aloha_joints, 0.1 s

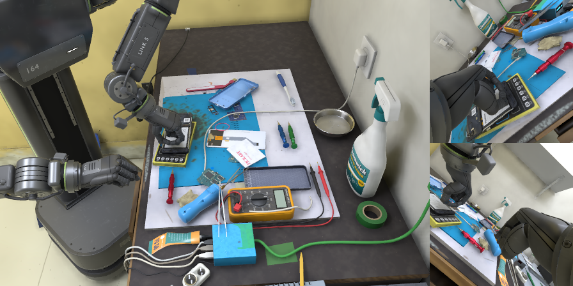R joints 34 49 -46 109 84 -23 -27, 533 -79 92, 37 53 -77, 44 63 64, 0, tips 18 37 68, 15 40 104, 5 36 62, -8 34 55, -19 33 50. L joints 114 9 -134 113 72 -74 145, 471 77 41, 0 0 -100, -76 -64 0, 0, tips 15 -34 90, 17 -44 91, 5 -37 55, -8 -34 49, -18 -34 45. Torso joints 610. Camera 1048 -332 707, -51 51 -69, 73 68 -5
[1.981, 0.158, -2.332, 1.973, 1.261, -1.296, 2.537, 0.00, 0.015, -0.034, 0.090, 0.017, -0.044, 0.091, 0.005, -0.037, 0.055, -0.008, -0.034, 0.049, -0.018, -0.034, 0.045, 0.600, 0.848, -0.805, 1.909, 1.463, -0.395, -0.470, 0.00, 0.018, 0.037, 0.068, 0.015, 0.040, 0.104, 0.005, 0.036, 0.062, -0.008, 0.034, 0.055, -0.019, 0.033, 0.050, 0.610]

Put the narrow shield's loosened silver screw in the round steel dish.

[1.996, 0.164, -2.323, 1.980, 1.274, -1.302, 2.527, 0.00, 0.015, -0.037, 0.088, 0.017, -0.042, 0.089, 0.005, -0.038, 0.055, -0.008, -0.035, 0.049, -0.018, -0.034, 0.044, 0.600, 0.848, -0.805, 1.909, 1.462, -0.396, -0.469, 0.00, 0.018, 0.037, 0.068, 0.015, 0.039, 0.104, 0.005, 0.036, 0.062, -0.008, 0.034, 0.055, -0.019, 0.033, 0.050, 0.610]
